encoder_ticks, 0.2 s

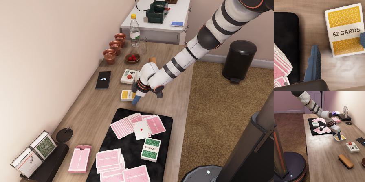R joints -23 35 64 30 -26 19, 230 -508 24, 31 -25 -92, -45 -89 8, 74. Torso joints 937. Camera 489 78 731, -30 -64 -70, -87 48 -6
1791,2449,2772,2389,1757,2266,74,937

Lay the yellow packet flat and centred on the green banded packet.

1788,2458,2777,2447,1756,2236,78,937
